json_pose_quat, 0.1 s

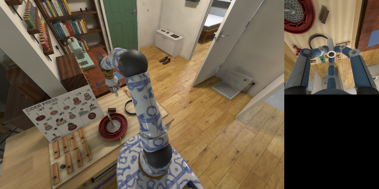R 597 -30 258, 13 -9 -99, 78 -61 15, 19, tips 0 -19 146, 14 8 146, -15 8 146. Base. Camera 5 108 854, 55 -36 -75, -55 -83 0
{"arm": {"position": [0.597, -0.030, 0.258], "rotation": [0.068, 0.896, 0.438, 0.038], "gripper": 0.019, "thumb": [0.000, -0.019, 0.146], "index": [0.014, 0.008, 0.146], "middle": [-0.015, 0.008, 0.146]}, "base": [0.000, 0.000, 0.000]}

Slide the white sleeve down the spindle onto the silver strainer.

{"arm": {"position": [0.563, -0.004, 0.301], "rotation": [0.065, 0.914, 0.400, 0.028], "gripper": 0.004, "thumb": [0.000, -0.011, 0.143], "index": [0.006, 0.003, 0.142], "middle": [-0.005, 0.003, 0.141]}}
